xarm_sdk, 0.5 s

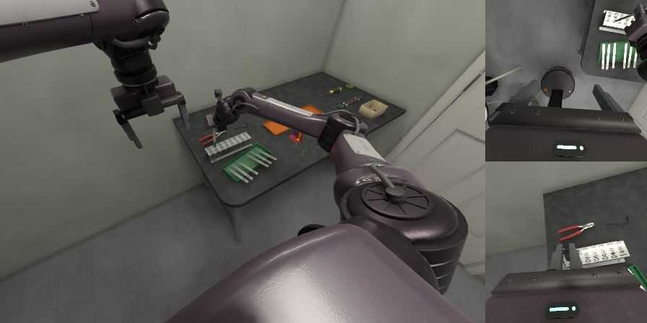R 703 -308 200, 70 -4 -71, -15 -98 -9, 12. L 506 -83 398, 0 0 -100, 0 -100 0, 110. Camera 120 -48 680, 53 -38 -76, -58 -81 0
right.set_servo_cartesian([702.9, -308.2, 199.5, -172.7, -44.5, -14.0])
right.set_gripper_position(90)
left.set_servo_cartesian([506.5, -82.7, 398.1, -179.9, 0.0, -0.1])
left.set_gripper_position(850)

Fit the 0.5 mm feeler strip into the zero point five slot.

right.set_servo_cartesian([711.3, -304.4, 196.0, -179.4, -45.6, -4.6])
right.set_gripper_position(1)
left.set_servo_cartesian([506.3, -82.9, 398.0, -180.0, 0.0, -0.1])
